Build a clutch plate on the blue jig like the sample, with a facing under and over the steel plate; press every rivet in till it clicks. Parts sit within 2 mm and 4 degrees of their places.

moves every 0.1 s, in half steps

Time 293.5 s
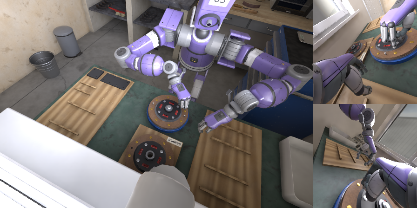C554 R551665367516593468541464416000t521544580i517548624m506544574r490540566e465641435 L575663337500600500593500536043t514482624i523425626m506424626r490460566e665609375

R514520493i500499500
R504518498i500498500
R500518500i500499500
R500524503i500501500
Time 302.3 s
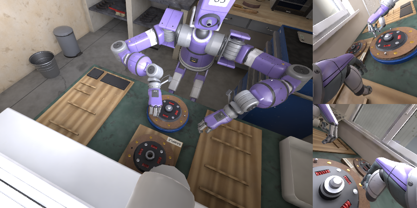C554 R514664355501593464504464407000t521544580i518546624m506544574r490540566e458639448 L575663337500600500593500536043t514482624i523425626m506424626r490460566e665609375

R516496546500474500500e479476542
R512508532500482500500e488492532
R507516519e494502519
R502526510e499508510
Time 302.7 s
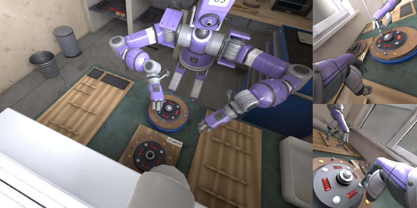C554 R516665362506593464516464408000t521544580i518545624m506544574r490540566e455636454 L575663337500600500593500536043t514482624i523425626m506424626r490460566e665609375

R500532506e502518510
R499538504e503518508
R499546502i500502501
R499546502
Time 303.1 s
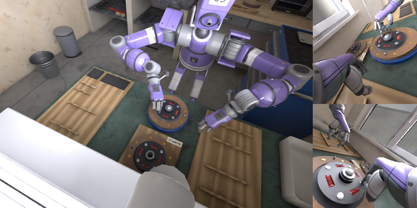C554 R516666363506592461516461409000t521544580i517547624m506544574r490540566e455638456 L575663338500600500593500536043t514482624i523425626m506424626r490460566e665608375

Ri499502501
hold
hold
R498514493
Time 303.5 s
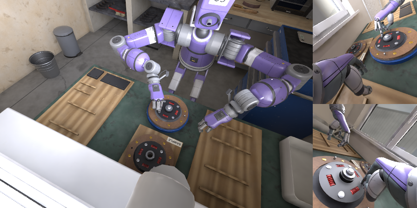C554 R516666364506592461516461409000t521544580i517549625m506544574r490540566e455638457 L575663338500600500593500536043t514482624i523425626m506424626r490460566e665609375

R497486492
R487482497i500499500
R474484512502498501500
R460496524
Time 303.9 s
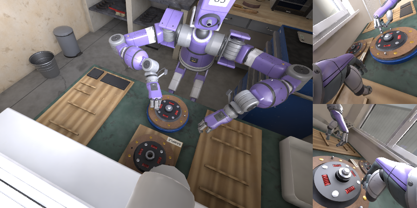C554 R513664365506593465516464408000t521544580i517548625m506544574r490540566e454635458 L575663337500600500593500536043t514482624i523425626m506424626r490460566e665609375

R453502526500498500500
R463512521
R478520513500498500500i500499500
R492522506
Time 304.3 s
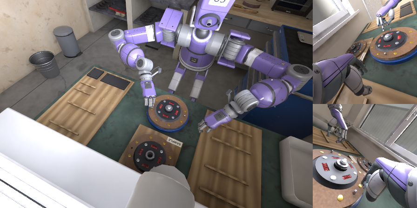C554 R506666368506593465517464408000t521544580i517548625m506544574r490540566e453633467 L575663337500600500593500536043t514482624i523425626m506424626r490460566e665609375

R497520500
R500522500
R502528501
R500534503
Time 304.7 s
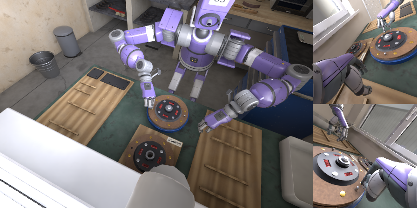C554 R506669368506593463518462409000t521544580i517548625m506544574r490540566e453634468 L575663338500600500593500536043t514482624i523425626m506424626r490460566e665608375

R500542503i500501500
R499542502i500501500
Ri500501501
hold
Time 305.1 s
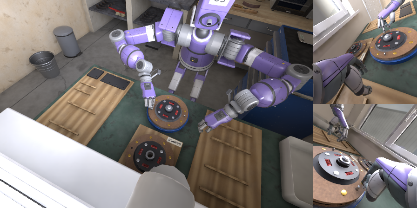C554 R506669369507592461518461410000t521544580i517550625m506544574r490540566e453635469 L575663338500600500593500536043t514482624i523425626m506424626r490460566e665609375

Ri500499500
hold
R498532499 L500500497
R498508499i501497499 L508490499
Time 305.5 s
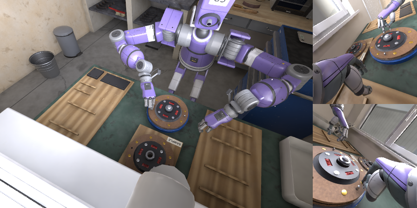C554 R506669369507592462518462409000t521544580i517551625m506544574r490540566e453635469 L575663338500600500593500536043t514482624i523425626m506424626r490460566e665609375

R498478496i501496499e496480489 L520476502
R497450497 L533458505
R493430505 L542446510
R475428529 L540448512
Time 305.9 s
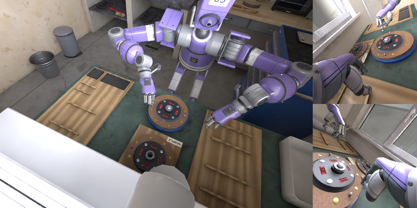C554 R505659369506593464517464408000t521544580i518547624m506544574r490540566e452630468 L582654339500600500593500536043t514482624i523425626m506424626r490460566e670608379

R454432550i500501500 L533460508
R436448566 L522472506
R428464576 L516480503
R428476576i500499500 L509490502
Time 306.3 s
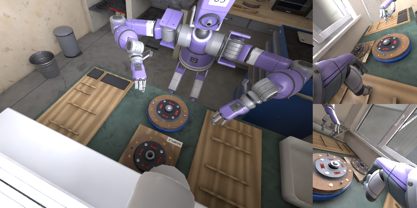C554 R492649383506593464517464408000t521544580i518548624m506544574r490540566e452621487 L587649340500600500593500536043t514482624i523425626m506424626r490460566e674608383

R435480568 L504496501
R449486551i499500500
R461490538
R480496520i500501500
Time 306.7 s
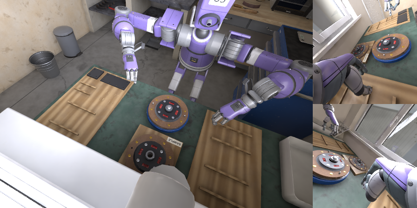C554 R482646393506593464517464408000t521544580i517547624m506544574r490540566e457615504 L587648340500600500593500536043t514482624i523425626m506424626r490460566e674608383

R493498508
hold
Ri500502501
hold
